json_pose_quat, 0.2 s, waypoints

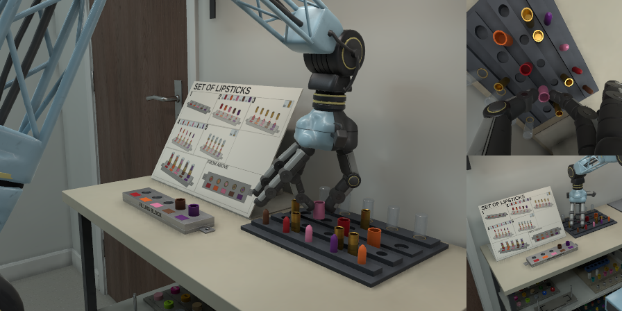R 684 -24 61, -4 4 -100, -73 68 6, 17, tips 0 -22 176, 30 115 165, 0 18 178, -30 116 164. Camera -8 -517 327, 67 71 -21, 73 -69 0
{"arm": {"position": [0.684, -0.024, 0.061], "rotation": [0.012, 0.402, -0.915, -0.025], "gripper": 0.017, "thumb": [0.000, -0.022, 0.176], "index": [0.030, 0.115, 0.165], "middle": [0.000, 0.018, 0.178], "ring": [-0.030, 0.116, 0.164]}}

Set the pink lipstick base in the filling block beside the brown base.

{"arm": {"position": [0.635, 0.045, 0.096], "rotation": [0.014, 0.401, -0.915, -0.027], "gripper": 0.002, "thumb": [0.000, -0.012, 0.173], "index": [0.030, 0.105, 0.172], "middle": [0.000, 0.004, 0.173], "ring": [-0.030, 0.103, 0.173]}}
